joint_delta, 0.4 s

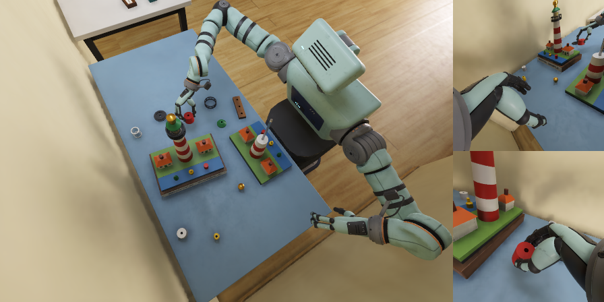R joints 76 97 -53 122 88 -48 87, 577 -241 82, 6 50 -86, 99 -12 0, 31, tips 13 17 104, 19 60 106, 3 60 105. L joints 19 81 52 120 151 -113 69, 410 332 221, -13 -41 -90, -96 30 0, 60, tips 13 -3 104, 18 -76 105, 3 -75 105. Torso joints 76. Base. Camera 712 222 819, -24 -31 -92, -85 52 5

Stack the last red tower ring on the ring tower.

R602474551518709391393485t502528491i499481494m501489496 L500500500500500500500499t500501500i500501500m500500500 B500500500
